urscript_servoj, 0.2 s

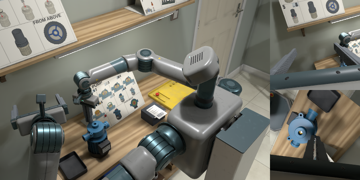R joints 97 -11 -95 68 -81 86 -34, 584 206 1010, 0 1 -100, 92 39 0, 7. L joints 14 75 61 129 -82 89 20, 411 481 1395, 92 -26 -28, -28 -96 -3, 128. Torso joints 724. Base. Camera -288 668 1939, 58 -54 -61, -68 -73 -1
servoj([1.6949, -0.1970, -1.6621, 1.1858, -1.4177, 1.4981, -0.5948]) # right
rq_move(240) # right
servoj([0.2458, 1.3074, 1.0635, 2.2582, -1.4270, 1.5531, 0.3492]) # left
rq_move(0) # left
set_torso([0.724])
set_base([0.000, 0.000, 0.0000])

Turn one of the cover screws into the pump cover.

servoj([1.7113, -0.1955, -1.6875, 1.1884, -1.3890, 1.4864, 0.0114]) # right
rq_move(255) # right
servoj([0.2465, 1.3093, 1.0640, 2.2598, -1.4260, 1.5529, 0.3516]) # left
